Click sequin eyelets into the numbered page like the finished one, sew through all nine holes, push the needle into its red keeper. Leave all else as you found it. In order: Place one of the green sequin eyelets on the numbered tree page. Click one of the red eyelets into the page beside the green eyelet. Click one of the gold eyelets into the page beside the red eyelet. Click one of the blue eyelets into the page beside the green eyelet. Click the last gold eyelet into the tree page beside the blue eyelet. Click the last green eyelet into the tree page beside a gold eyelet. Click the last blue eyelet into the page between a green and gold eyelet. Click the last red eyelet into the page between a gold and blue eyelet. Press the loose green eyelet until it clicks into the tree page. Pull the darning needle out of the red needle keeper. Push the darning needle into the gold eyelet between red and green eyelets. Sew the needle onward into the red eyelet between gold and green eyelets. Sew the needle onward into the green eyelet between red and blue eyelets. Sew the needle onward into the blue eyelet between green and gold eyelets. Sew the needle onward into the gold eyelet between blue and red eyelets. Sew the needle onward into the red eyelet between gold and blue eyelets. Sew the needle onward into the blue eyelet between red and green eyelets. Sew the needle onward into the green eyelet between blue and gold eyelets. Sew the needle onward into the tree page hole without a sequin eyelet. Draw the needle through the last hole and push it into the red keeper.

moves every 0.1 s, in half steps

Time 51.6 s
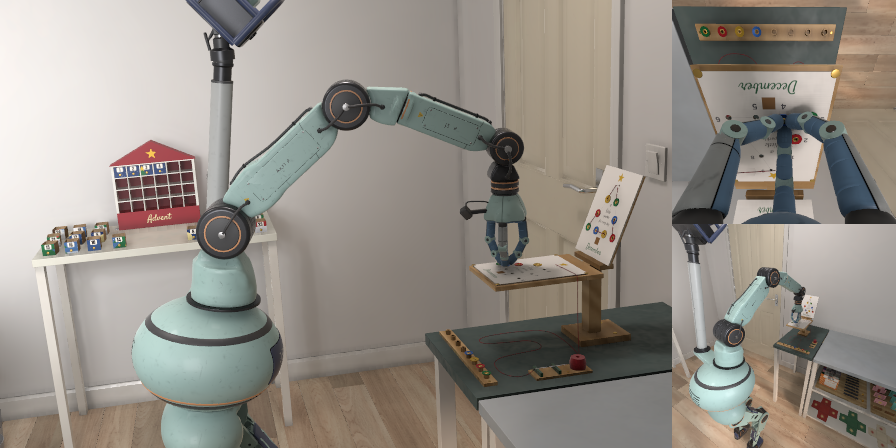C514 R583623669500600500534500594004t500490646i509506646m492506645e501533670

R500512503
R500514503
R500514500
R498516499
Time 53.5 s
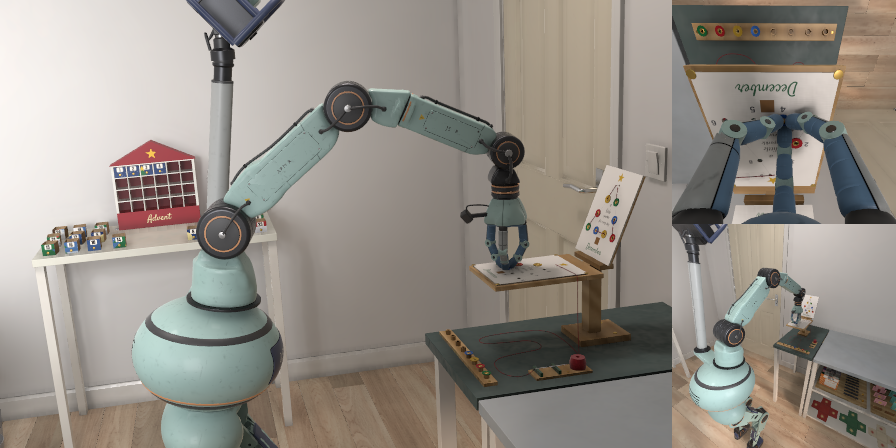C514 R584625669500600501534500594005t500490645i509506645m491506646e501533670

Rt500490502i508504501m491504501
Rt500491502
hold
Rt500499500m498501500
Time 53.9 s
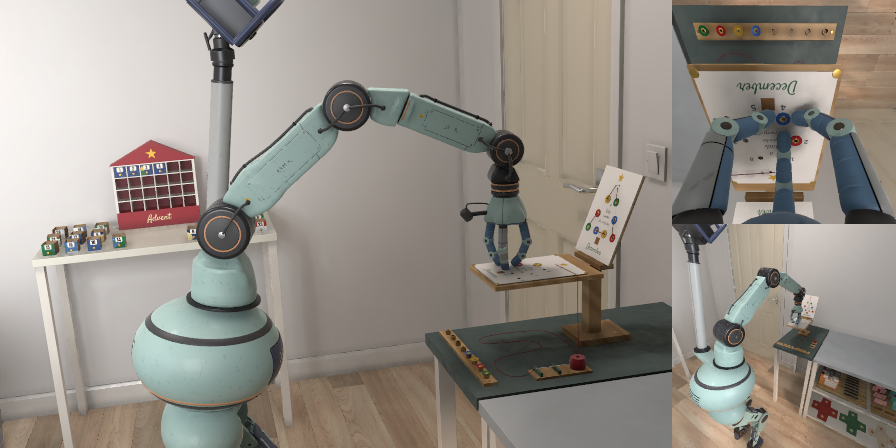C514 R584624669500600500534500594023t500480647i516509647m483509647e501533670

R499502502
R497492500t500498500i503502500m498501500
R494474495
R476470482i502501500m498501500
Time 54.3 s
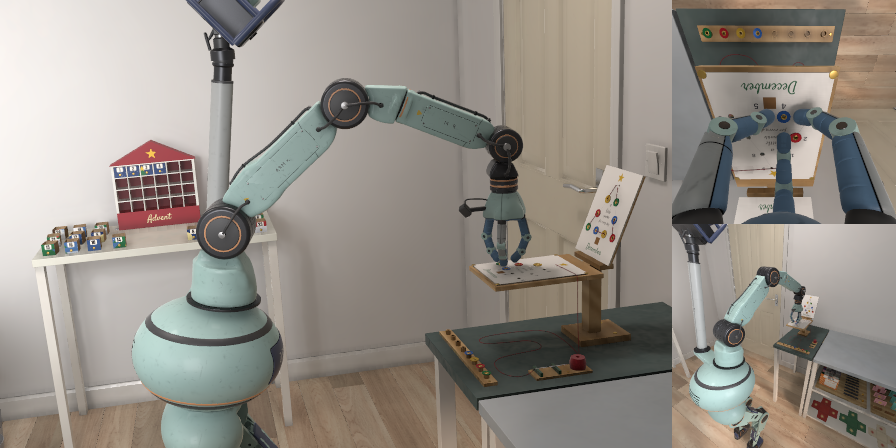C514 R582621668500600500534500594027t500479647i519511647m482510647e500532670

R446482462
R426492448
R418494445
R420500443
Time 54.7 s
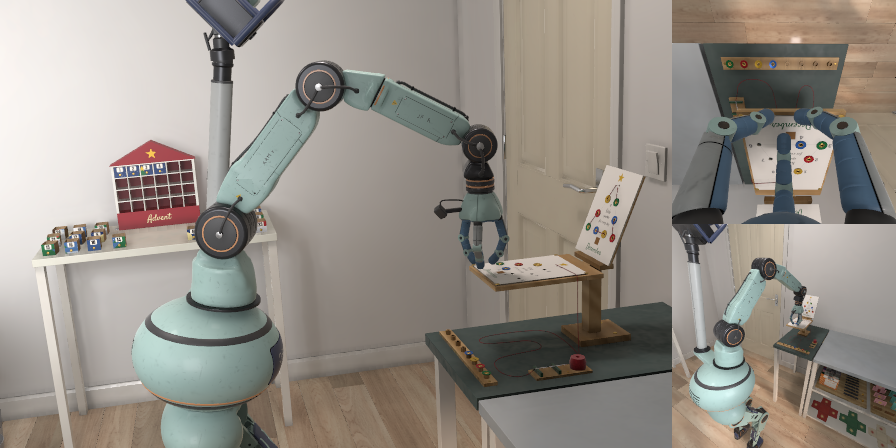C514 R566619657501600501534499594028t500478647i519511647m481511647e489522667

R423512443
R436534449
R453560453
R474580463
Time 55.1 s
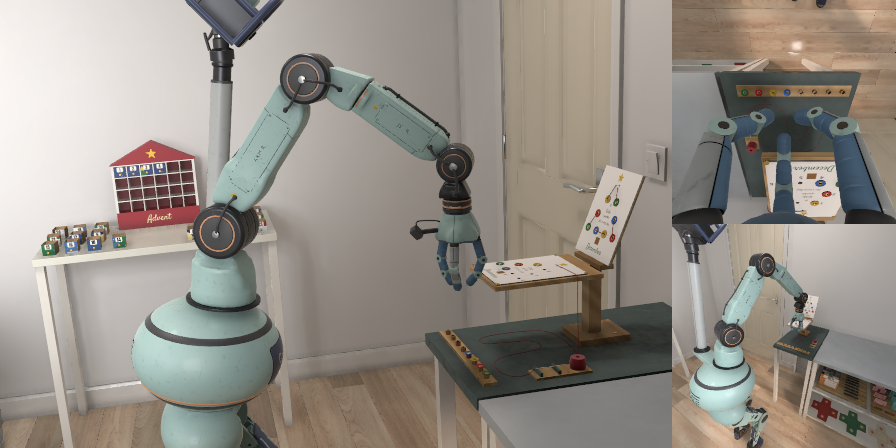C514 R554629646501600501534499594028t500478647i519511647m481511647e482517663

R489590473
R501596480
R508596484
R517588489
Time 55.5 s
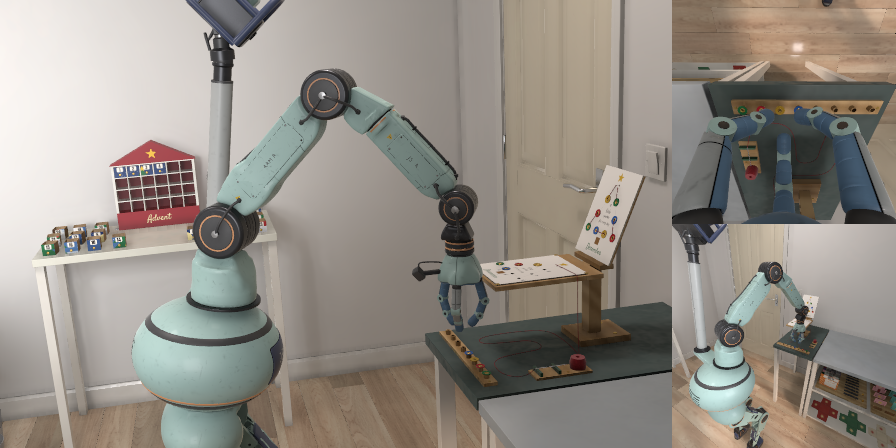C514 R555650641500600501534500594028t500478647i519511647m481511647e492526659

R528578497500502500500
R530564502
R522550502
R512536502498500499500
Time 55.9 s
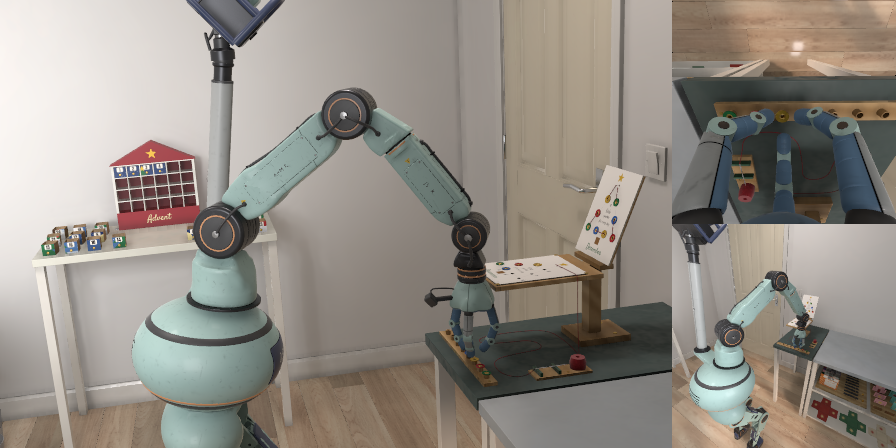C514 R560663641499600500534500594028t500478647i519511647m481511647e502536657

R504526501
R500516500
hold
hold
R500500500
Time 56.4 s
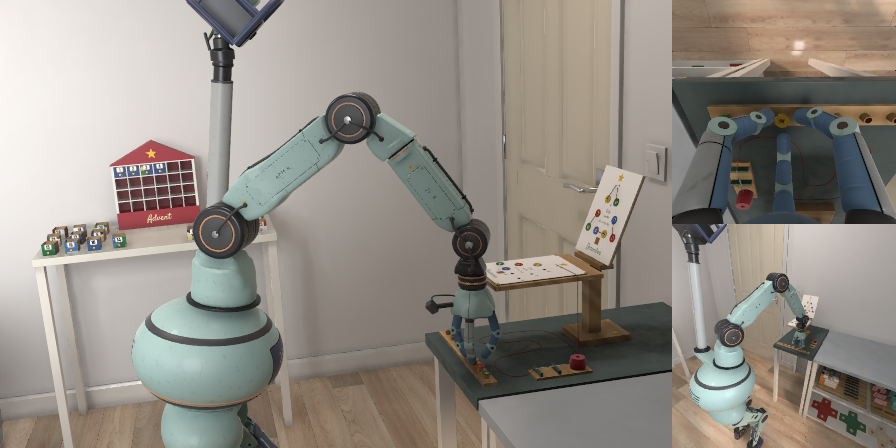C514 R560666641500600500534500594028t500478647i519511647m481511647e504538657

hold
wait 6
R500500497t500506500i495498500m504498500
hold
Rt500506500i495497500m504498500
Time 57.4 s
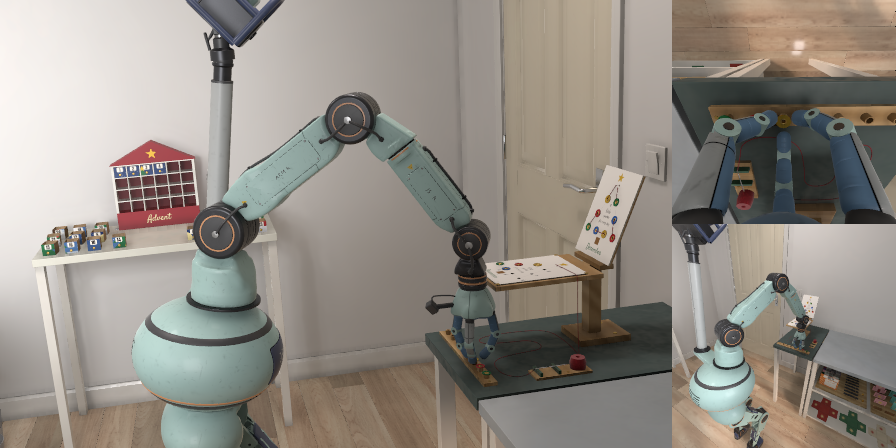C514 R560666641500600500534500594020t500483647i515509647m484509647e504538656

Rt500506500i495497500m505497500
Rt500506500i495497500
Rt500506500i495497500m505497500
Rt500506500i495497500m505497500
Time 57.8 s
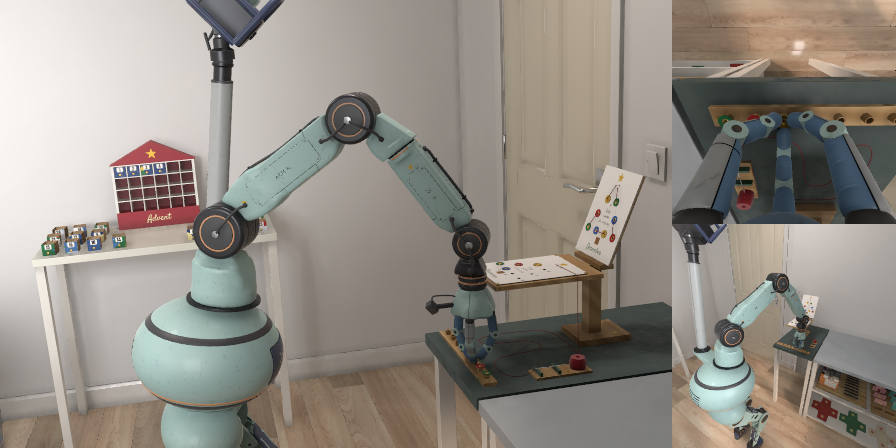C514 R560666641500600500534500594010t500488648i511507647m488507647e504538656

Rt500507499i495497500m505497500
Rt500507499i494496500m505497500
Ri494496499m506497499
Rt500505497i495497497m505497497
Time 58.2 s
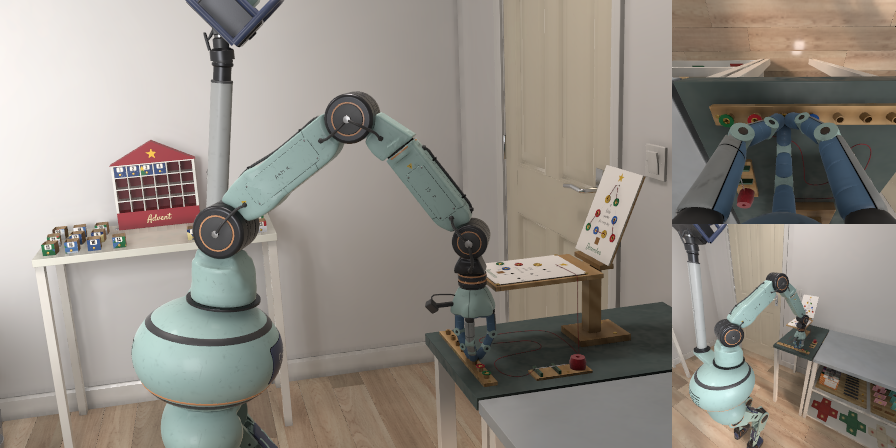C514 R560665641500600500534500594003t500492648i508505649m491505648e503538656

Rt500508495i491495493m509495494
Rt500511493i487493490m513493491
hold
Ri487492492
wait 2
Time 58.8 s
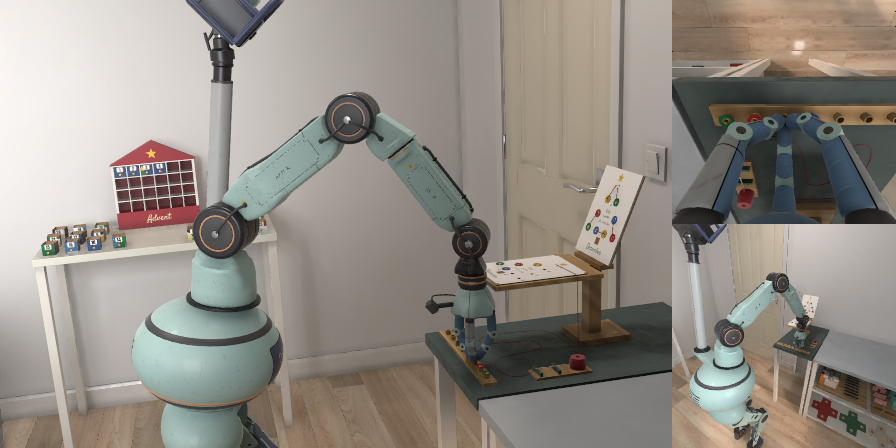C514 R560666641500600500534500594003t500492647i508506648m491506647e503538656

hold
R500496500
R499486502
R492472501
R481460497
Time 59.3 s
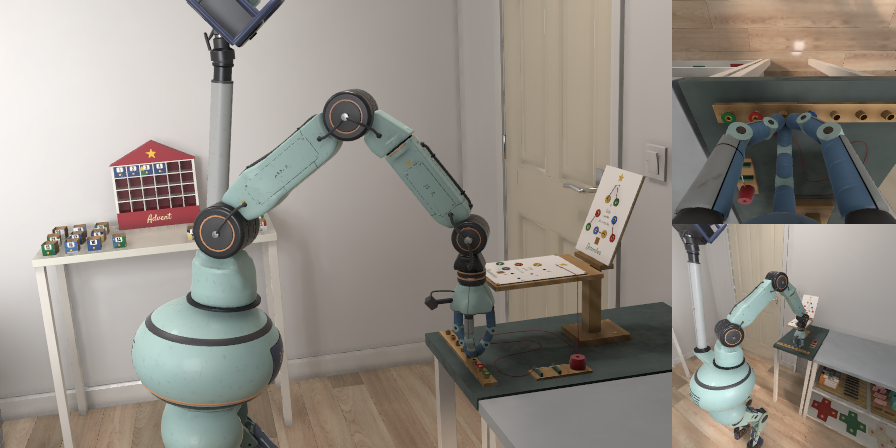C514 R559662641500600500534500594003t500492647i508506648m491506647e502536657

R474442497
R472424500
R481410505
R492404509
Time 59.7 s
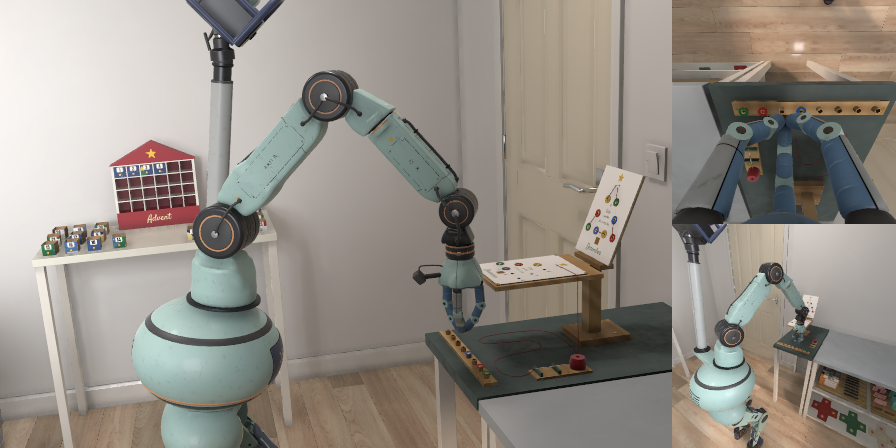C514 R554646641500600500534500594003t500492647i508506648m492506647e491525659

R501404511
R507408514
R525414523
R545428530
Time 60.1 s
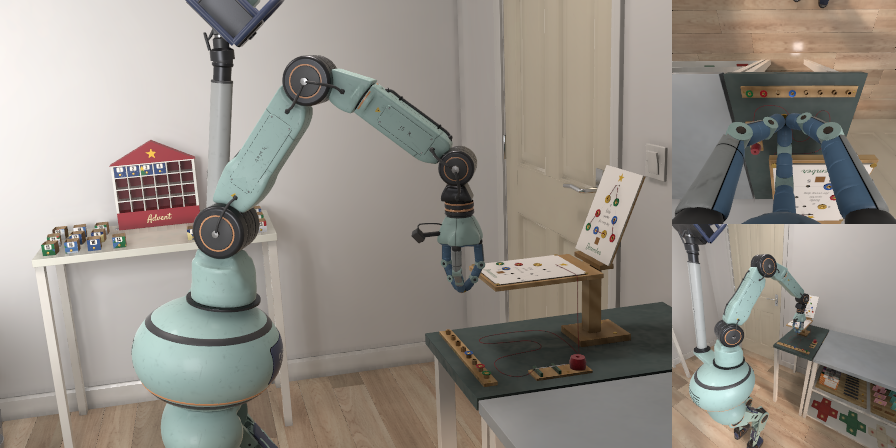C514 R556625645500600500534500594003t500492647i508506648m492506647e483518662

R566456537
R581482544
R586498546
R582506542
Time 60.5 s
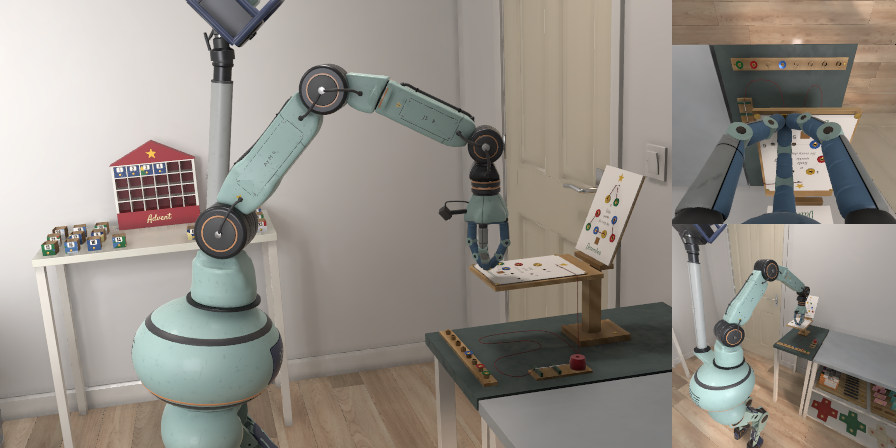C514 R573619654499600500534500594003t500492647i508506648m492506647e492525665

R567508532
R550510524
R532514514
R518518507
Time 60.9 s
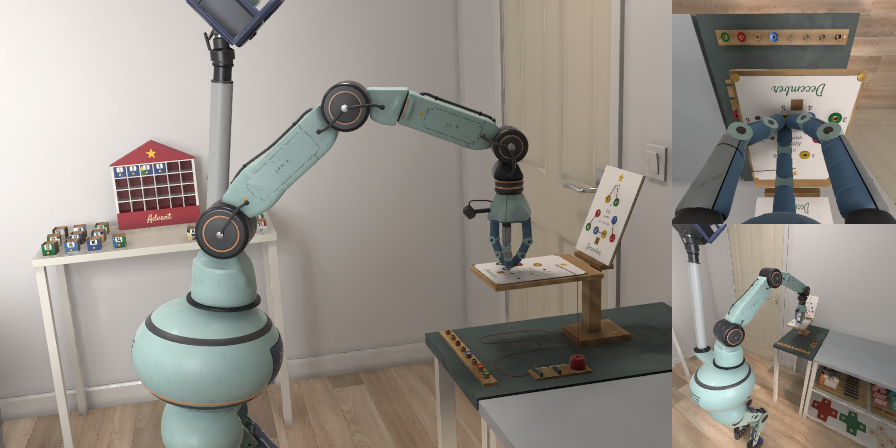C514 R584622660499600500534500594003t500492647i508506648m492506647e501534667

R507512501
hold
hold
hold
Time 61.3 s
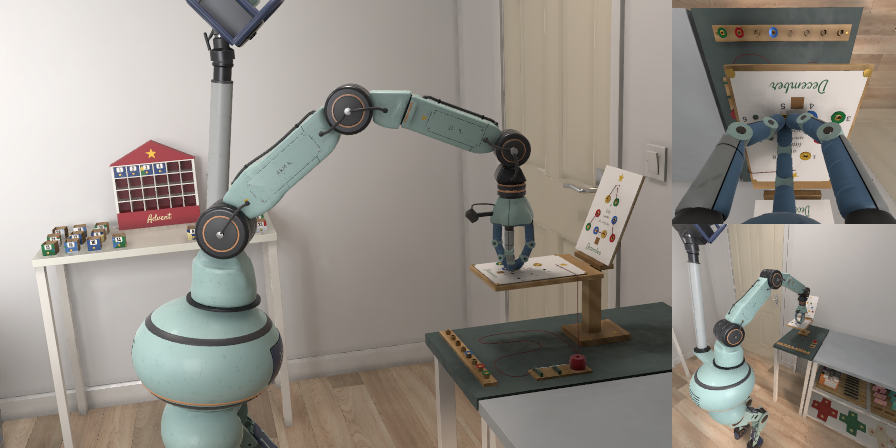C514 R585623660500600500534500594003t500492647i508506648m492506647e502535667

hold
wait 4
R500506500
R500512500
R500514500
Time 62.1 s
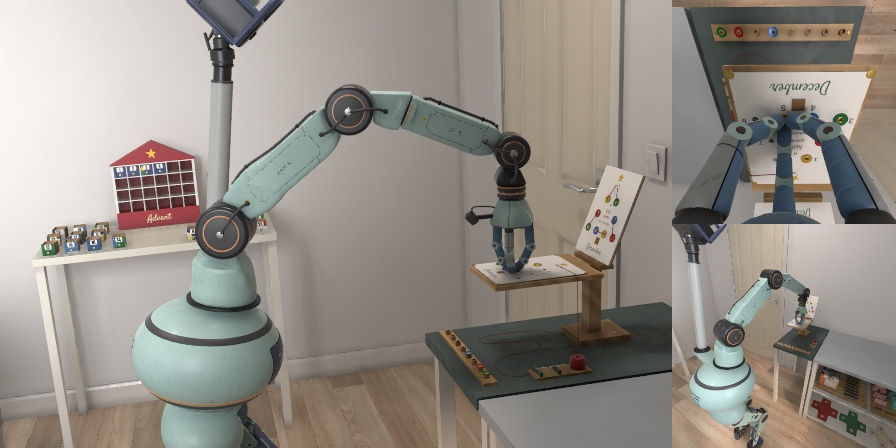C514 R585625660500600500534500594003t500492647i508506648m492505647e502535667

R500514500
R500520500
R500528500
R500532500
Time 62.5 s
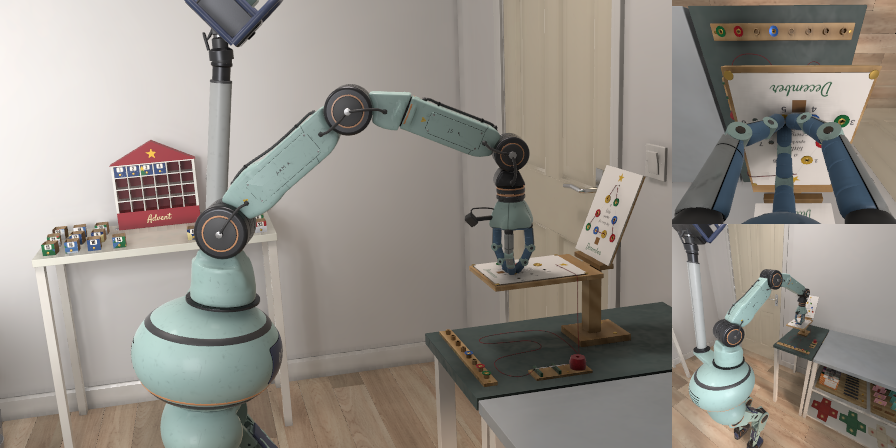C514 R585625660501600500534500594003t500492647i508506647m491506647e502535667

R502536501
hold
hold
R502524501
R502514501
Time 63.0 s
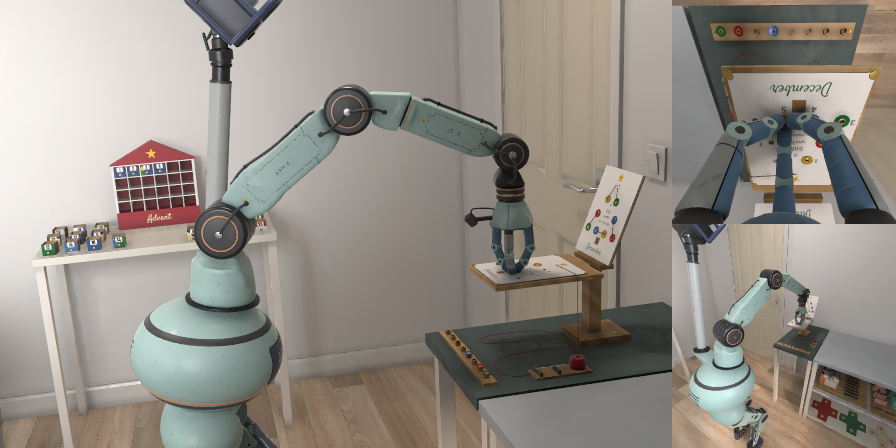C514 R585625660501600500534500594004t500492647i509506647m491506647e502535667

R502504501
R502498501
R502496501
hold
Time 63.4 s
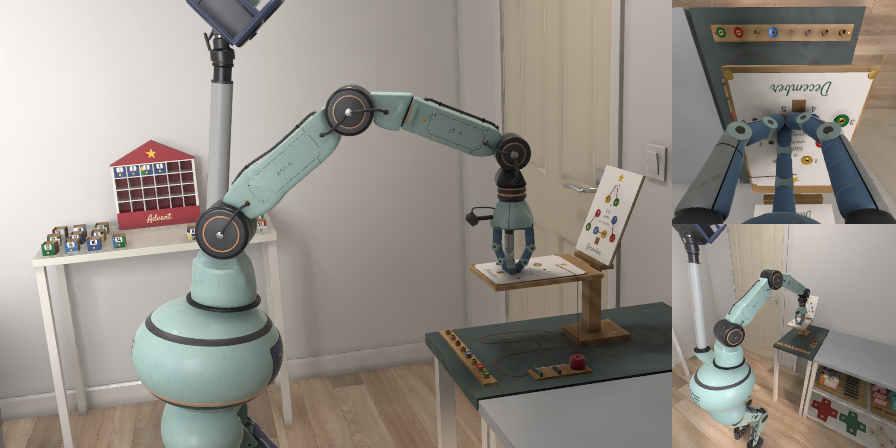C514 R585625660500600500534500594003t500491647i508506647m491505647e502535667

hold
Rt500510495i489493493m510494494
Rt500502497i497497496m503498496
Rt500492499i505502499m495503499
Rt500489499i508504499m492505499
Rt500489500i509505500m491505501
Rt500495500i506503500m494503501
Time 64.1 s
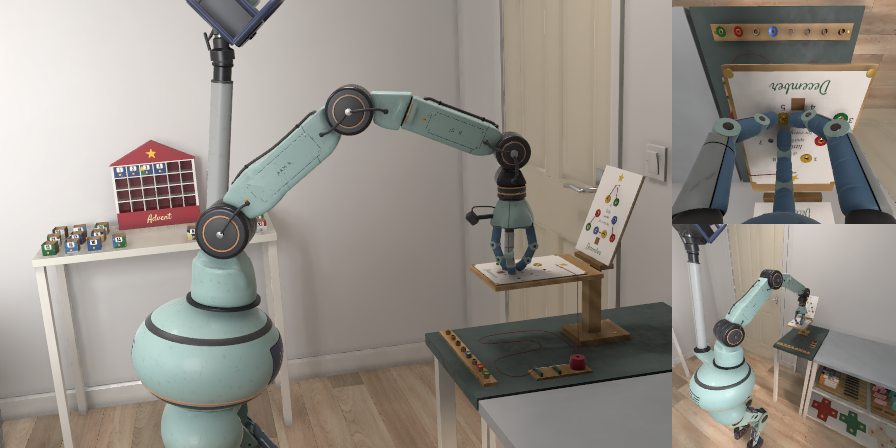C514 R585625660500600500534500594019t500482646i514508646m486509646e502535667

Ri503502501
hold
R497492497t500498500i502501500m498501500
R492474494
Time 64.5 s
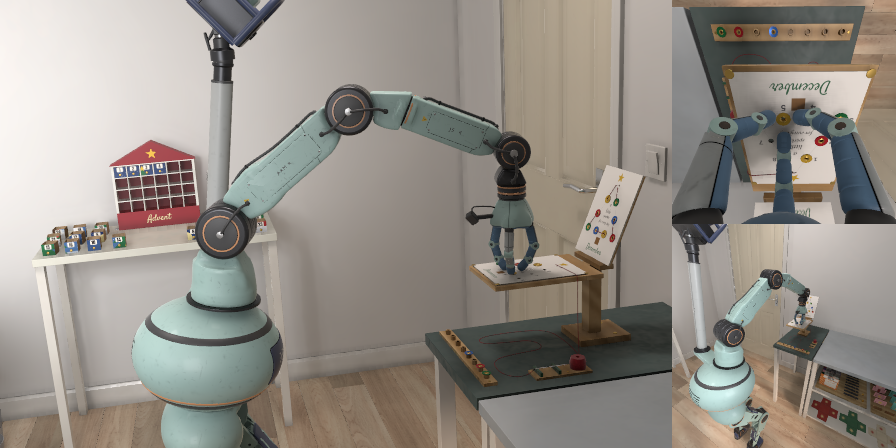C514 R585624660500600500534500594024t500480646i518510647m483510646e502535667

R475470477
R449482455i501501500
R430492437
R424494432
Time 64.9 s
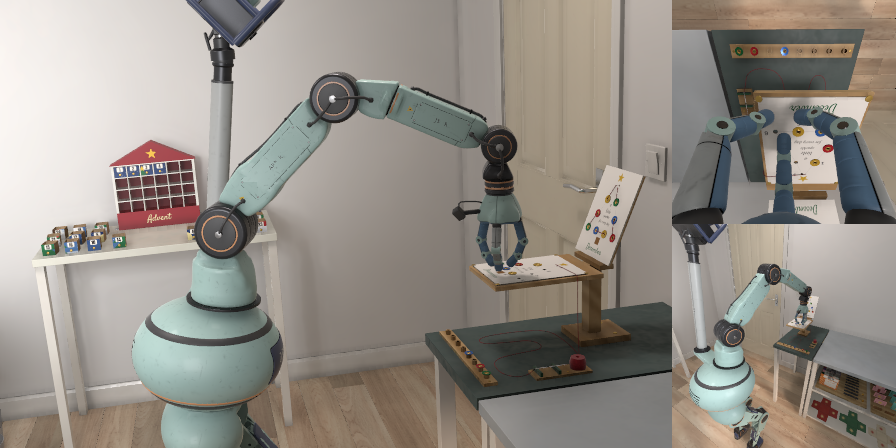C514 R575619650500600500534500594027t500479646i519511646m482511646e494527663

R427500431
R428508430
R439526433
R453552440
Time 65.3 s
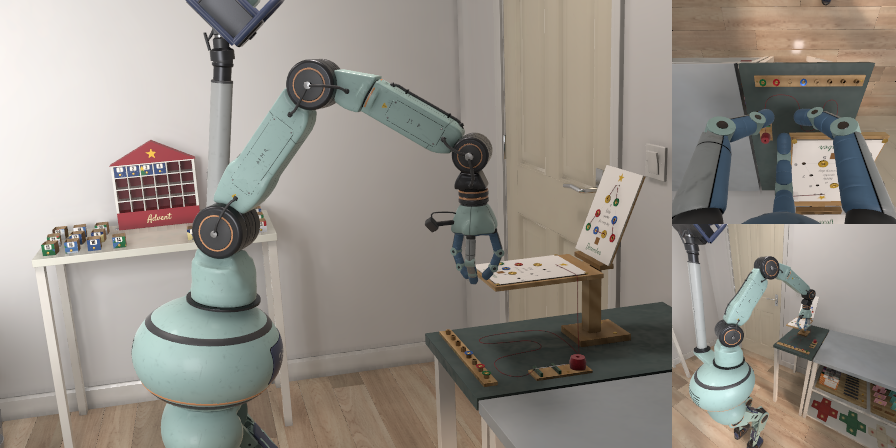C514 R560622635500600500534499594027t500478646i519511646m482511646e485520659

R471574450
R489590460
R502596470
R508596475
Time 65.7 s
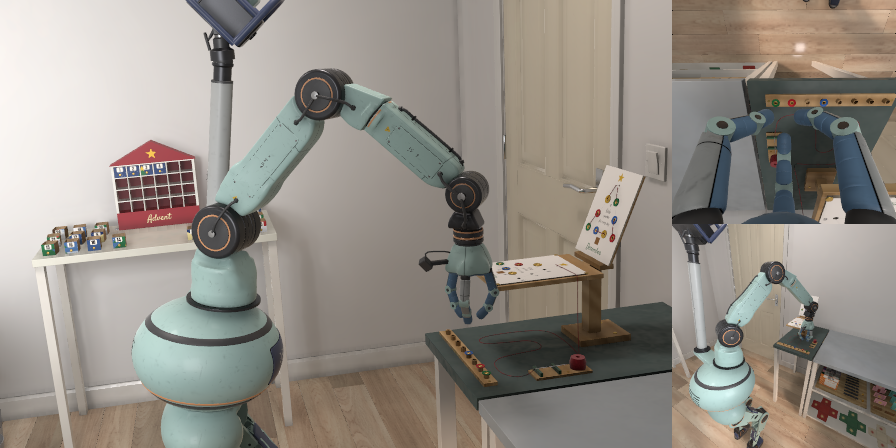C514 R557640626500600500534500594027t500478646i519511646m482511646e491526653

R517594480
R529584490
R530568499498500499500
R523552501
